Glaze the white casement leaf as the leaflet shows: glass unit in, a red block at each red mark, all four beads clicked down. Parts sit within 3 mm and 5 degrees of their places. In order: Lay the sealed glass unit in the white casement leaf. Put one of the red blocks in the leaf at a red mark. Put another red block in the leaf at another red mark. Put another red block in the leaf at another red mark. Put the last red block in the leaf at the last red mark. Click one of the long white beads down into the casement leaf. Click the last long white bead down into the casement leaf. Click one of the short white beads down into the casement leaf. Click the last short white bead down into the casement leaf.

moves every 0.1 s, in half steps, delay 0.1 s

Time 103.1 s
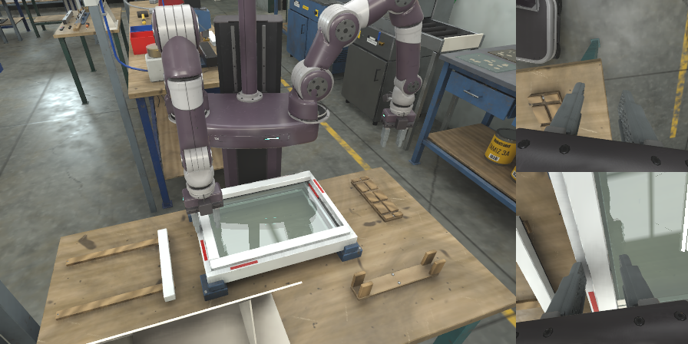C538 R464660400500600500595500530044e458537421 L615653490500600501600500500044e589531485

R486442504
R454440512
R417456520
R393494520
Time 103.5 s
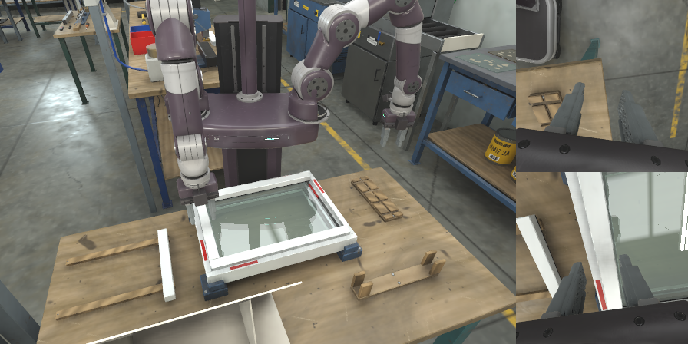C538 R460651400500600500595500530044e454530427 L615653490500600501600500500044e589531485

R389534513
R402566492
R422578476
R453562468
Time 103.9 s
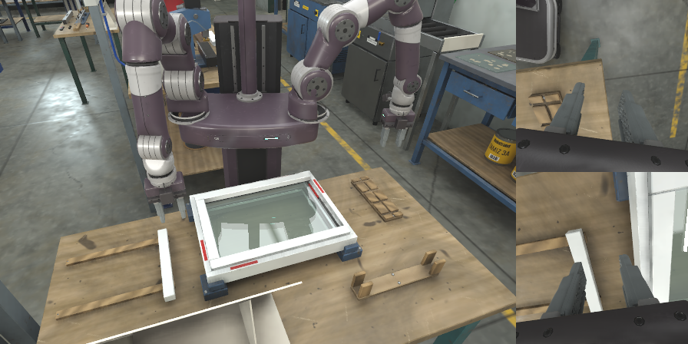C538 R439656402501600500595499530044e439533423 L615653490500600500600500500044e589531485

R482538473
R495518485
hold
R497500500
